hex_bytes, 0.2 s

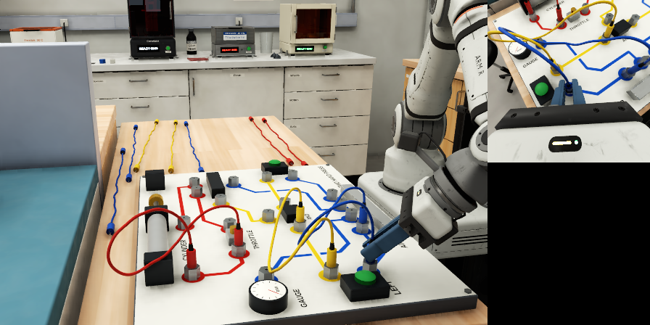R 185 341 638, -64 73 23, 34 0 94, 13. Base. Camera 402, 0 31 95, 100 0 0

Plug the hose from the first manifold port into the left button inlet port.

7FC800805800800800C15800800800
